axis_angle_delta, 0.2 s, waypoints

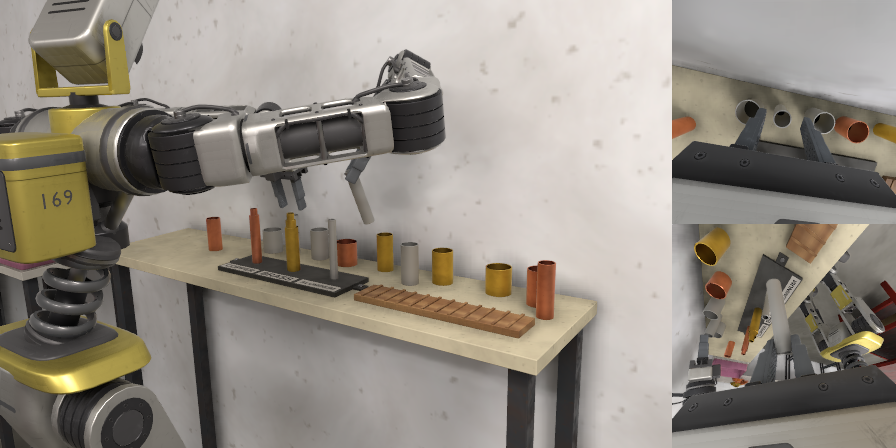R 430 -212 228, -21 47 -86, -77 -62 -15, 21. L 573 71 123, 29 0 -96, -2 -100 0, 49. Base. Camera -481 -879 393, 77 60 -22, 61 -79 -4

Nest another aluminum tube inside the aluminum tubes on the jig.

right position: 0.7 2.8 1.5; rotation: 0.50 0.74 -0.44 9.1; gripper: 0.0
left position: 0.0 0.1 0.0
base: 0.0 0.0 0.0
